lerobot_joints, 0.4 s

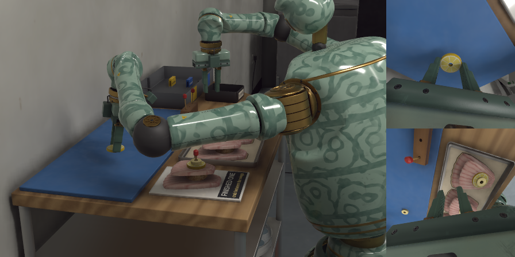R joints 125 26 -91 93 -114 119 70, 541 -97 135, 0 -1 -100, -67 -74 1, 27. L joints 95 51 -61 99 129 -142 -37, 581 327 72, 12 12 -99, -73 68 0, 42. Torso joints 160. Base. Camera -384 1405 601, 52 -79 -32, -84 -55 -1
{"right_j1.pos": 125.5, "right_j2.pos": 25.5, "right_j3.pos": -90.6, "right_j4.pos": 93.1, "right_j5.pos": -114.3, "right_j6.pos": 119.3, "right_j7.pos": 70.1, "right_grip.pos": 25, "left_j1.pos": 94.9, "left_j2.pos": 51.4, "left_j3.pos": -60.8, "left_j4.pos": 98.6, "left_j5.pos": 129.2, "left_j6.pos": -141.6, "left_j7.pos": -37.0, "left_grip.pos": 38, "t1.pos": 160.4, "forward.pos": 0.0, "left.pos": 0.0, "turn_left.pos": 0.0}

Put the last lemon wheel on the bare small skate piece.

{"right_j1.pos": 126.7, "right_j2.pos": 23.1, "right_j3.pos": -97.7, "right_j4.pos": 68.5, "right_j5.pos": -114.2, "right_j6.pos": 118.7, "right_j7.pos": 47.1, "right_grip.pos": 25, "left_j1.pos": 102.1, "left_j2.pos": 50.1, "left_j3.pos": -69.2, "left_j4.pos": 119.5, "left_j5.pos": 139.2, "left_j6.pos": -139.2, "left_j7.pos": -24.5, "left_grip.pos": 37, "t1.pos": 160.5, "forward.pos": 0.0, "left.pos": 0.0, "turn_left.pos": 0.0}
